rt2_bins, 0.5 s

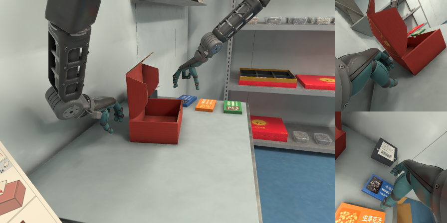R 142 -331 938, 0 0 -100, 98 -21 0, 94, tips 15 -8 124, 24 101 125, 6 102 125, -10 41 67. L 299 110 916, -7 -43 -90, 14 89 -43, 36, tips 15 -22 124, 24 -72 125, 6 -72 125, -10 -40 66. Base. Camera -63 823 1254, 23 -91 -35, -97 -25 0

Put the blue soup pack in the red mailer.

0 133 131 105 128 128 130 4 128 128 128 128 128 128 128 128 128 128 128 128 128 128 128 128 128 128 160 128 128 128 128 128 128 128 128 128 128 128 128 128 128 128
